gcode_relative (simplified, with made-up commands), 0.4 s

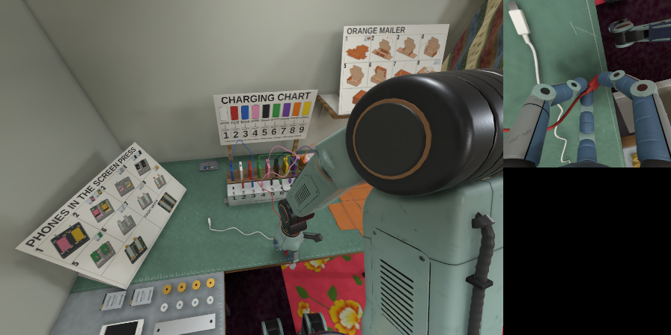R 285 51 26, -6 -1 -100, -71 70 3, 10, tips 0 -9 146, 21 12 147, -6 3 146. Base. Camera 55 201 695, 70 -8 -71, -12 -99 0

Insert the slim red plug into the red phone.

G91 G1 X0.2 Y0.0 Z16.6 A0.0 B0.0 C0.0 S0.0
M100 (thumb) 0.0 3.8 -2.2
M100 (index) -4.3 -2.2 -1.9
M100 (middle) 4.6 -2.2 -2.6
